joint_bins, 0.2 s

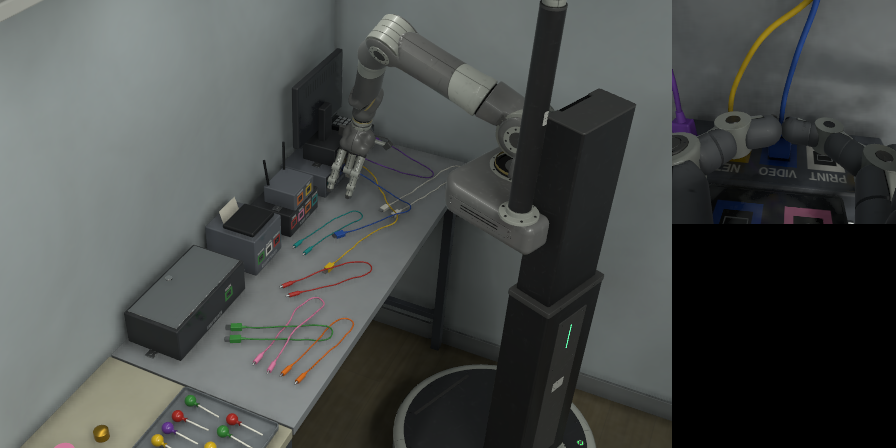R joints -19 66 -31 91 -109 -38 29, 678 -36 41, 14 1 -99, -41 91 -5, 0, tips 0 -14 158, 30 106 170, 0 8 161, -30 106 170. Torso joints 897. Base. Camera -972 1520 1523, 60 -54 -60, -66 -75 1

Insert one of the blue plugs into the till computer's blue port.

128 128 128 128 128 128 128 0 128 128 128 128 128 128 128 128 128 128 129 127 128 128 128 128
